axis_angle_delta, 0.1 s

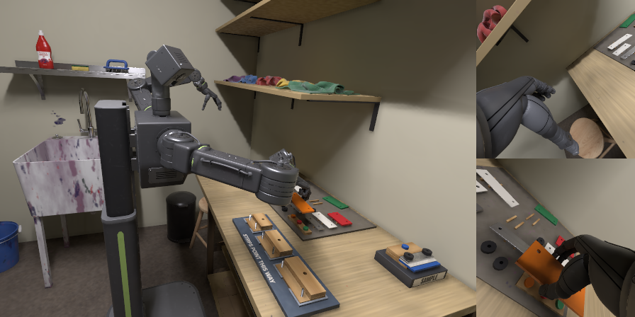R 540 -202 103, 3 0 -100, 100 -8 3, 46, tips 13 9 105, 20 67 105, 5 67 106, -9 35 47, -18 35 43. L 378 449 372, 0 0 -100, -100 0 0, 81, tips 13 10 103, 18 -89 104, 3 -90 105, -11 -90 102, -24 -88 86. Base. Camera -57 -939 559, 39 87 -31, 92 -39 6

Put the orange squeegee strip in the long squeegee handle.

right position: -4.7 -5.8 0.0; rotation: -0.26 0.96 0.09 0.6; gripper: 3.1; thumb: 0.1 1.7 -0.2; index: -0.1 -0.9 -0.1; middle: 0.0 -0.9 -0.2; ring: 0.0 0.0 0.0; little: 0.0 0.0 0.0
left position: 0.0 0.0 0.0; rotation: 0.92 -0.37 0.12 0.1
base: 0.0 0.0 0.0
